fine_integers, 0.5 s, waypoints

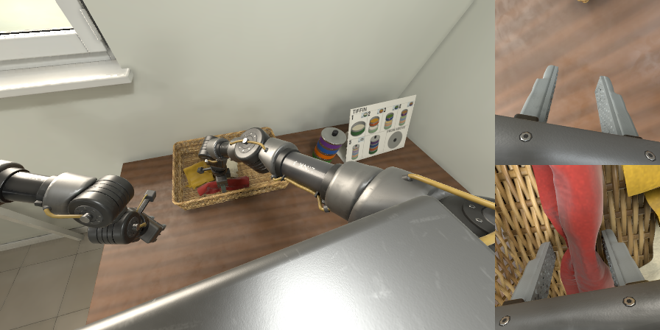R 563 -43 24, -6 1 -100, 100 -6 -6, 49. L 393 212 197, 34 -3 -94, -72 -65 -24, 40. Base. Camera 120 -23 784, 56 -19 -81, -32 -95 0
56320,-4314,2405,-22551,-21223,592,4912,39295,21190,19651,-27101,12533,-4922,4000,0,0,0

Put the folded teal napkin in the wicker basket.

56175,-5183,11704,-22556,-21205,596,5810,39304,21164,19650,-27100,12533,-4918,4000,-5,0,6
